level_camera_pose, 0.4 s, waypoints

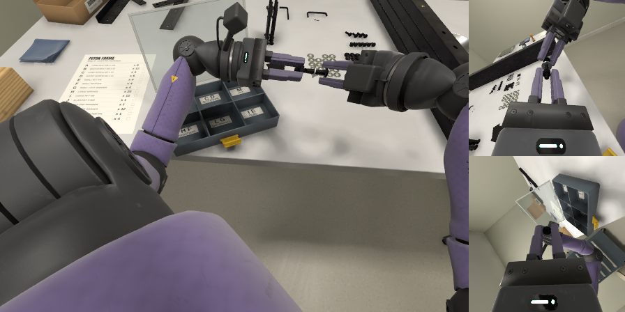R 154 239 309, -53 43 73, -10 82 -56, 14. L 101 240 321, 98 1 -18, -16 50 -85, 13. Camera 404, 0 85 53, 100 0 0
R538560327447543573490582444014 L525560330598501482484550415013

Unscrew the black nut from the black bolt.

R538560327447543573490582444000 L525560330598501482483461409003
